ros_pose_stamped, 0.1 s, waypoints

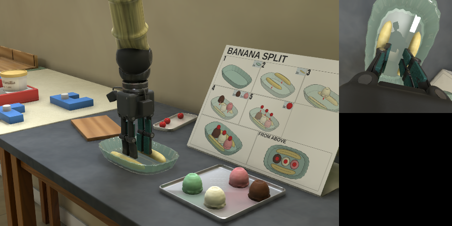R 629 -25 37, -1 -1 -100, 99 13 -1, 32. Base. Camera 61 -1048 467, 52 80 -28, 84 -55 -1
pose: {position: {x: 0.6294, y: -0.0252, z: 0.0367}, orientation: {x: -0.659, y: -0.752, z: 0.004, w: 0.000}}
gripper: {position: 0.0320}
base: {forward: 0.0000, left: 0.0000, turn_left: 0.000}

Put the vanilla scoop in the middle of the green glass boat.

pose: {position: {x: 0.6288, y: -0.0429, z: 0.0787}, orientation: {x: -0.656, y: -0.755, z: 0.001, w: -0.001}}
gripper: {position: 0.0600}
base: {forward: 0.0006, left: 0.0000, turn_left: 0.000}
